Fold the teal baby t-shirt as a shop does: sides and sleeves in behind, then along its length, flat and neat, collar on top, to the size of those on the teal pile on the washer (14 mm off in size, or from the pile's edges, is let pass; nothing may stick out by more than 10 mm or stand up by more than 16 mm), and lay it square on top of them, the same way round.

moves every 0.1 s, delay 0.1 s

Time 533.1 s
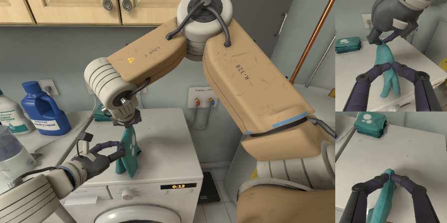C533 R463583359484575564597499526002t500489644i500507644e517502324 L461583330529534590596497471000t500509644i500493644e423596227 E455531

R490502498 L489503499500500497500
R489503498501500499500 L489504499500499497500
R489504499501499499500 L489505498500499497500
R489504499501499499500 L488505498500500497500
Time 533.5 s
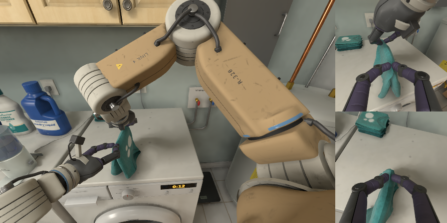C533 R458586359485575565596496526002t500489644i500507644e511505322 L456585330529532590596492472000t500509644i500493644e422598223 E455531

R489504499501499499500 L489504499500500497500
R488504498501499498500 L489504499500500497500
R488504498 L488504499500499497500
R489505499501500499500 L487505499500499497500
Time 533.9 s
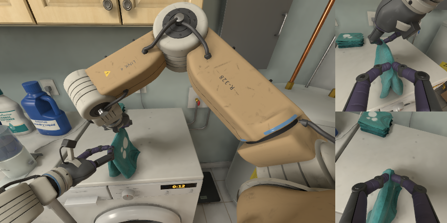C533 R454588359486575565596494528002t500489644i500507644e508507320 L452588330531531590595488472000t500509644i500493644e420598222 E455531

R489505499501499499500 L488506499500500497500
R488505499501499499500 L488506499500500497500
R488505498501499499500 L488505499500499497500
R493502498 L493502499
